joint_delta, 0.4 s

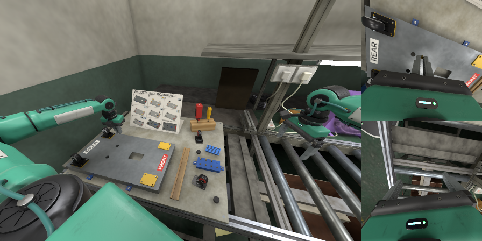R joints 102 33 -96 87 -80 92 -72, 638 -182 264, 0 -1 -100, 82 58 0, 110. L joints 85 99 -93 102 87 -78 30, 401 650 144, 8 5 -100, 45 -89 -1, 8. Torso joints 609. Base. Camera 115 32 640, 69 41 -59, 51 -86 0

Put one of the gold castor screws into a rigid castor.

R499500499500499499500500 L506524489389510512530492 T501 B500500500
